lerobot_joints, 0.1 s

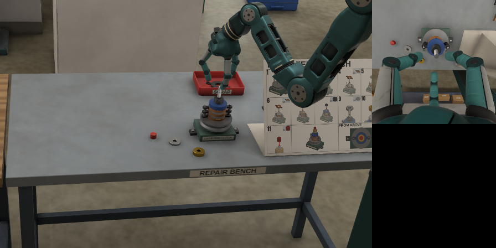R joints 9 13 118 16 -94 160, 477 -30 201, 1 0 -100, -95 -30 0, 54, tips 0 -35 152, 31 18 152, -30 17 152. Torso joints 825. Base. Camera -338 1473 1087, 44 -72 -53, -82 -57 9
{"j1.pos": 8.8, "j2.pos": 13.2, "j3.pos": 118.0, "j4.pos": 16.5, "j5.pos": -93.8, "j6.pos": 160.2, "grip.pos": 36, "thumb_x.pos": 0.0, "thumb_y.pos": -35.4, "thumb_z.pos": 152.2, "index_x.pos": 30.6, "index_y.pos": 17.7, "index_z.pos": 152.0, "middle_x.pos": -30.2, "middle_y.pos": 17.4, "middle_z.pos": 152.5, "t1.pos": 825.2, "forward.pos": 0.0, "left.pos": 0.0, "turn_left.pos": 0.0}

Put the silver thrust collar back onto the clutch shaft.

{"j1.pos": 4.0, "j2.pos": 15.6, "j3.pos": 115.3, "j4.pos": 16.4, "j5.pos": -93.6, "j6.pos": 160.7, "grip.pos": 36, "thumb_x.pos": 0.0, "thumb_y.pos": -34.6, "thumb_z.pos": 152.2, "index_x.pos": 29.9, "index_y.pos": 17.6, "index_z.pos": 151.9, "middle_x.pos": -29.7, "middle_y.pos": 17.2, "middle_z.pos": 152.4, "t1.pos": 825.2, "forward.pos": 0.0, "left.pos": 0.0, "turn_left.pos": 0.0}
